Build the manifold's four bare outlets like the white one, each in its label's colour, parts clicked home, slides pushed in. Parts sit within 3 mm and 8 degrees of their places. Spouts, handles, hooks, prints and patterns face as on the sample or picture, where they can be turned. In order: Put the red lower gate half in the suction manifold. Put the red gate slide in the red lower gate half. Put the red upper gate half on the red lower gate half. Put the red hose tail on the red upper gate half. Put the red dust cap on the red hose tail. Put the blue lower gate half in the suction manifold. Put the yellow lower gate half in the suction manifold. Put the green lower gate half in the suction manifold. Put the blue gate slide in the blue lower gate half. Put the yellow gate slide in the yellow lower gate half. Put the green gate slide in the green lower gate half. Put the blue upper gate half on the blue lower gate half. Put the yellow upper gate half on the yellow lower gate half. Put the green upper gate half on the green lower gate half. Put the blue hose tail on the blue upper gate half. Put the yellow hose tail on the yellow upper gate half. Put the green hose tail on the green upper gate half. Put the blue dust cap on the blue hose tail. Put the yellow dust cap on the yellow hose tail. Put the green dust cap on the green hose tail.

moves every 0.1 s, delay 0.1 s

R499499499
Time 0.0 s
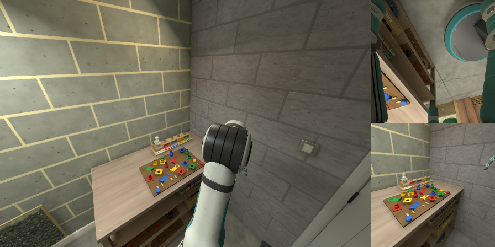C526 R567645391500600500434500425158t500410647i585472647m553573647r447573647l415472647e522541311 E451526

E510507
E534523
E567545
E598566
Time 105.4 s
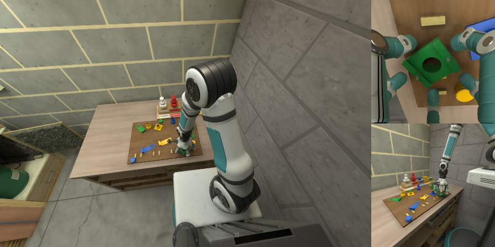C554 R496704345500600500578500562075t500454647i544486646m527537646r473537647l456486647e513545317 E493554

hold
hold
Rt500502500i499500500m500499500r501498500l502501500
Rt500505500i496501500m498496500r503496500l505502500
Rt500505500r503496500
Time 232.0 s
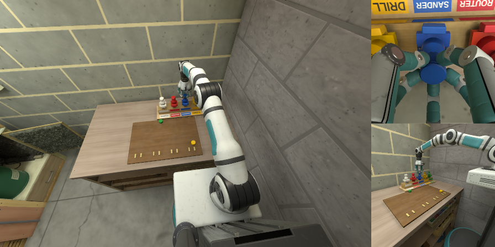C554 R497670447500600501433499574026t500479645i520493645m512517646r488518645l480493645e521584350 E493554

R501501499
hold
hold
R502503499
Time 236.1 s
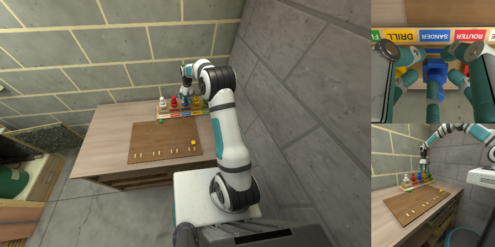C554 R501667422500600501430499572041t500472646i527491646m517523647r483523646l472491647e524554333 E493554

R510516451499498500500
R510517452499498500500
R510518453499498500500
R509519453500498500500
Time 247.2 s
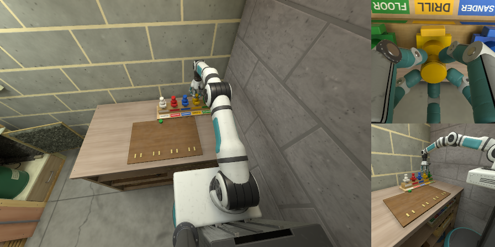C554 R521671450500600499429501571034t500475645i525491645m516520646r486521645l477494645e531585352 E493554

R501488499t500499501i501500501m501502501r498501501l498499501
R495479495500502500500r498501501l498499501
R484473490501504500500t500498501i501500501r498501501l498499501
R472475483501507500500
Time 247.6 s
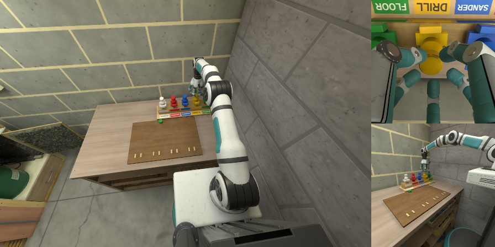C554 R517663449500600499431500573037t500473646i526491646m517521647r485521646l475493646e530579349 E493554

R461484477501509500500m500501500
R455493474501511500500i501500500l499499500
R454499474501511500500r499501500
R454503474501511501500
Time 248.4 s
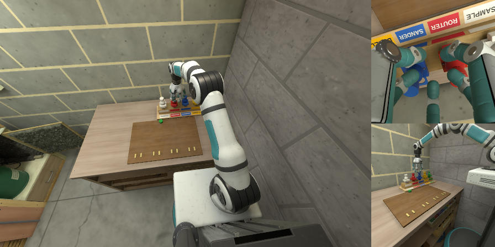C554 R478664428500600502459498591039t500473646i527491646m517522647r484523646l474492646e513564337 E493554

R457517475501510501500
R459521476501510501500
R460525477501510501500
R463530479501509501500
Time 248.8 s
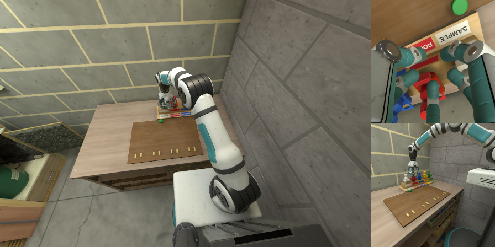C554 R459673417500600504473496596039t500472646i527491646m517522647r484523646l474492646e504566334 E493554

R467535481501509501500
R474537485501507501500
R482538489501505501500
R491533493500504501500
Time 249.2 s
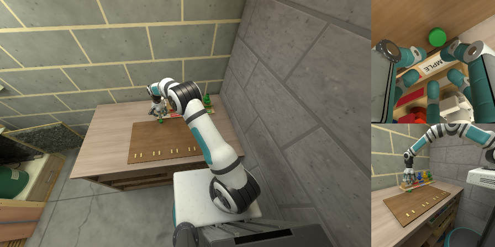C554 R447690411500600505484495599040t500472646i527491646m517522647r484523646l474492646e496575335 E493554

R497523496
R500512498
R501504499
hold
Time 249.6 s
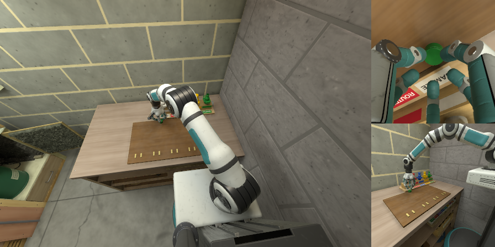C554 R445697410500600505486495599040t500472646i527491646m517522647r484523646l474492646e495579336 E493554

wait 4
R501498500
hold
hold
hold
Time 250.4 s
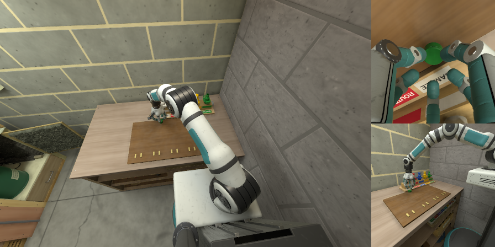C554 R445697410499600505486495599040t500472646i527491646m517522647r484523646l474492646e495579336 E493554

R502510499
R502521499501501500500
R501524500
R501520499
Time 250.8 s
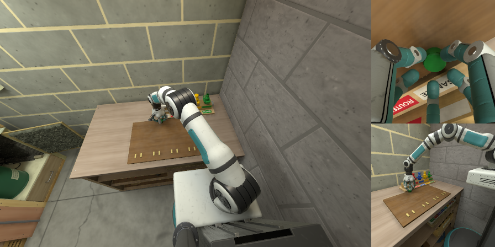C554 R446705411500600505487495599040t500472646i527491646m517522647r484523646l474492646e494584338 E493554

R501511499
hold
hold
hold
Rt500503500i497501500m498497500r501498500l502501500
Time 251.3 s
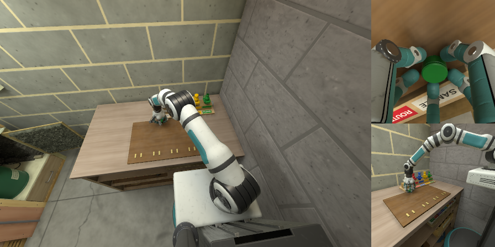C554 R446708411500600506487494599039t500473646i527491646m517522647r484523646l474492646e493586338 E493554

Rt500504500i496501500m497496500r502497500l504501500
Rt500504500m497496500
Rt500504500i496501500m497496500r503497500l504501500
Rt500504500i496502500m496496500r503497500l504501500
Rt500499500i496502500m499500499r503496500l499500500
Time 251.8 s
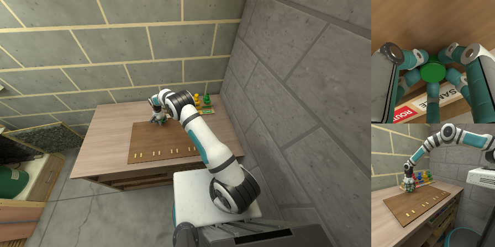C554 R446708411500600506487494599031t500477647i522492646m514519647r486520647l477492647e493586338 E493554

Ri498501500r499500500l499500500
Rt500510495i488504493m491487492r508489493l514505493
Rt500521489i475508483m483476483r516478483l527509484
Rt500526484i467511475m478470474r521471475l535511475
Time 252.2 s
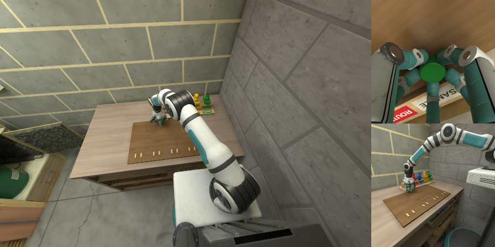C554 R446708411500600506487494599028t500478646i520494646m512517646r487518646l478493646e493586338 E493554

R501495499
R501487499i469510477m479472476r520473477
R503475500500499500500t500524485
R505462501500498500500
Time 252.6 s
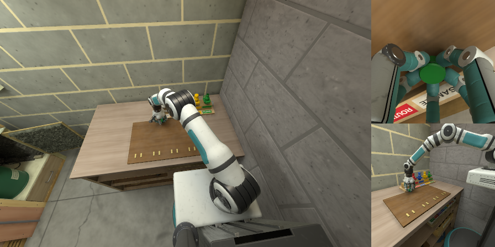C554 R446704411500600506486494599026t500479645i519494645m512516645r487517645l479493646e494582337 E493554

R511455503500498500500
R519452507500497500500
R527455511500495500500
R533459513499494500500
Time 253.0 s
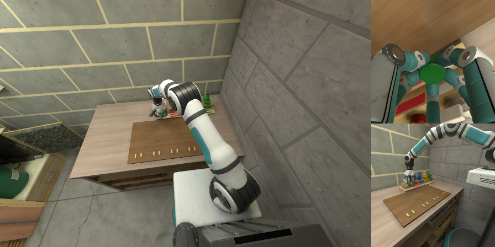C554 R452685413499600506482494598026t500479645i519494645m512516645r487517645l479493646e501569335 E493554

R538465515499494500500
R542470517500494500500
R545475518500494500500
R546478519500493500500
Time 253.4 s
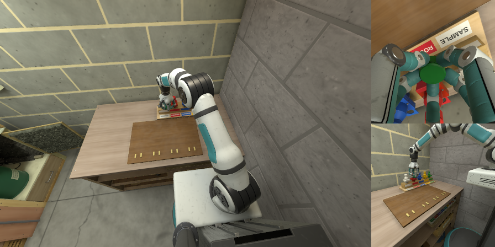C554 R468671421498600505473494596026t500479645i519494645m512516645r487517645l479493646e511562335 E493554

R547481520500493499500
R548485520500493499500
R549488520500493500500
R550490520500493500500
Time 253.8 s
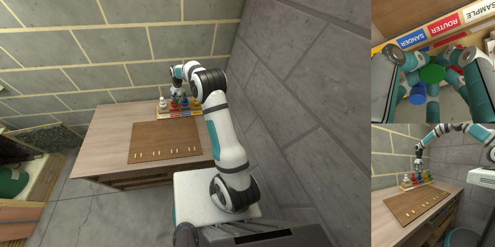C554 R489663430498600505462495593026t500479645i519494645m512516645r487517645l479493646e520561337 E493554

R550492520500493500500
R550494521500493500500
R550496521500493500500
R550498520501493500500i470510478m479472475r519473478
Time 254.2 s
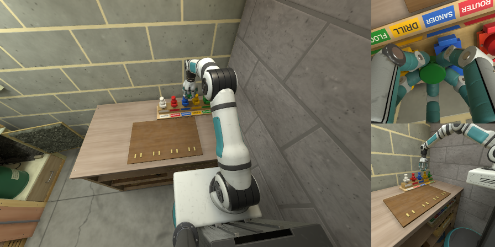C554 R511660439497600504452495588026t500479645i519494645m512516645r487517645l479493646e530565342 E493554

R550501520501493499500
R550502520500493499500
R547504519500493500500
R541506517501494500500
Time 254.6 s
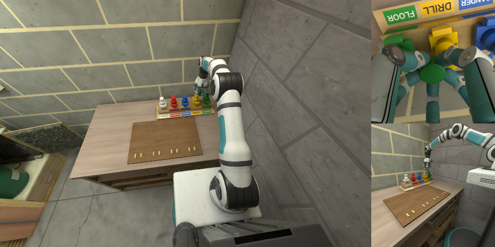C554 R533661448497600504443495582026t500479645i519494645m512516645r487517645l479493646e539574348 E493554

R531508512501495500500
R519508507
R509505503500499499500
R504502500
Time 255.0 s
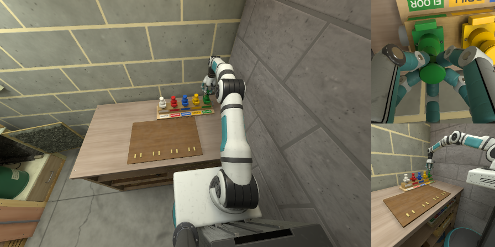C554 R544665453496600504438495578026t500479645i519494645m512516645r487517645l479493646e543581351 E493554

hold
R500499498
hold
hold
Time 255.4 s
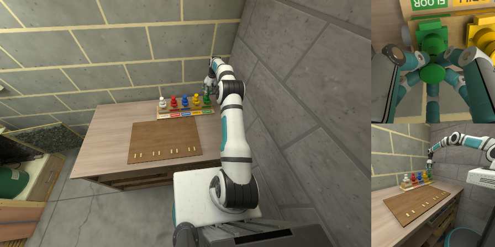C554 R544665454497600504438495578026t500479645i519494645m512516645r487517645l479493646e543581351 E493554

R499501499500500499500
R499502499499500498500
R500502498
R500503498
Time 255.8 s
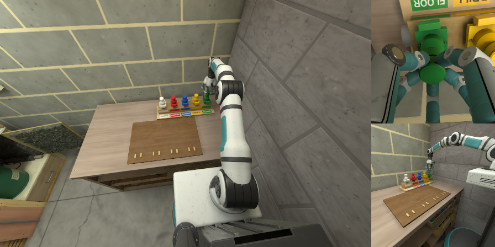C554 R544666454499600503438497578026t500479645i519494645m512516645r487517645l479493646e542582352 E493554

R501506499t500525484i470510479m480471475r520474478
R501509499
R501508499
R500505499
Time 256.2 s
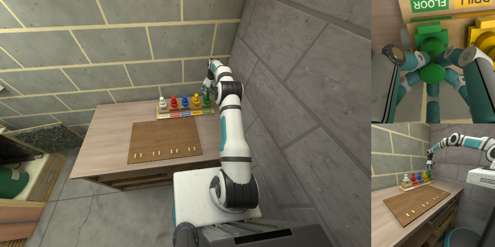C554 R544670454499600503438497578026t500479645i519494645m512516645r487517645l479493646e542584352 E493554

hold
R501500499
hold
hold
hold
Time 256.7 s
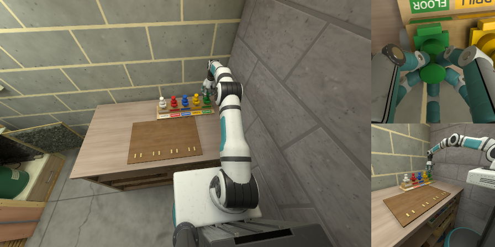C554 R544671454499600503438497578026t500479645i519494645m512516645r488517645l479494646e542584352 E493554

hold
R500499498
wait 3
R501503499i471510479m478472474r519474479l534510475
R501508499
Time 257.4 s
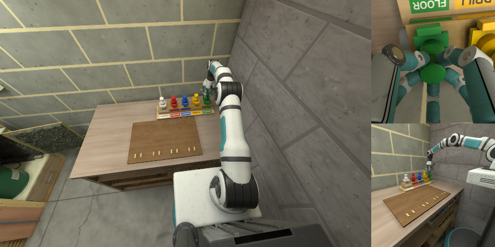C554 R544671453499600503438497578026t500479645i519494645m512516645r488517645l479494646e542584352 E493554

R500511498
R500515498
R500517498t500524485i469510477m479472475r520473477l533510476
R500518499
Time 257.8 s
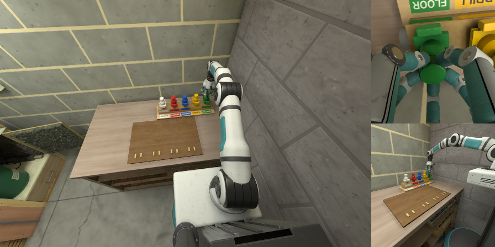C554 R544672455499600504438496578025t500480645i519494645m512516645r487517645l479494645e542585354 E493554

hold
hold
R501513499
R500506499
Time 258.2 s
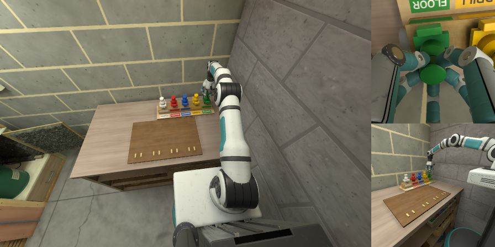C554 R544672455499600504438496578025t500480645i519494645m512516645r487517645l479494645e542585354 E493554

R500502499
R500499498
R500498498500500500500
hold
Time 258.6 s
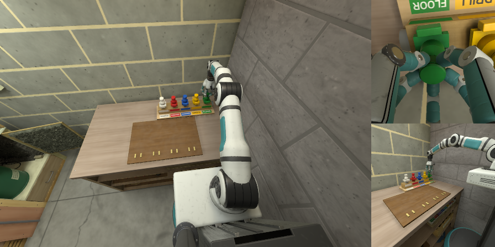C554 R544671454499600503438497578025t500479645i519494645m512516645r487517645l479494645e542584352 E493554

hold
hold
Rt500518490i476508484m484478483r516479484l526508484
Rt500506497i491503496m494492496r506492496l510503496
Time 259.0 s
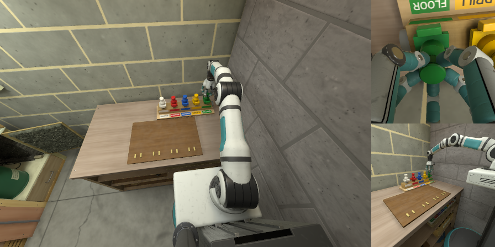C554 R544671453499600503438497578026t500479645i519494645m512516645r487517645l479493646e542584352 E493554

Rt500499500i500500501m500500501r500500501l501500500
Ri500500499m500500499r500500499l500500499
R501499499t500500499i500500499m500500499r500500499l500500499
Rt500500499i500500499m500500499r500500499l500500499
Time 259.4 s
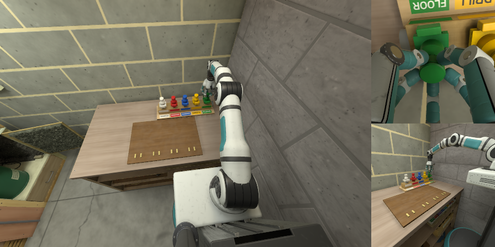C554 R544671453499600503438497578030t500477646i521493646m513518646r486519646l477493646e542584352 E493554

Rt500498499i502499499m501502499r499502499l498499499
Rt500493500i508498500m505507500r496506500l494498500
Rt500488501i513496500m508512500r493510500l489496500
Rt500487501i514496501m508511501r492511501l488496501
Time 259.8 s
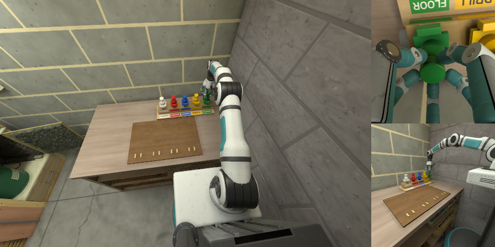C554 R544671453499600503438497578043t500470646i527491645m517524646r482524646l472491646e542584352 E493554

Rt500488501i513496501m508510501r493510501l488496501
Rt500489501i511496501m507509501r493509501l489496501
Rt500490500i510496500m506509500r494508500l490497500
Ri507497500r496506500
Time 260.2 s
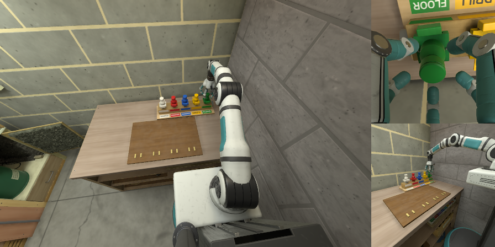C554 R544671453499600503438497578072t500455647i542486646m526535647r474535647l458486647e542584352 E493554

hold
Rt500499500m501501500
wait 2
R500498498
R500492498
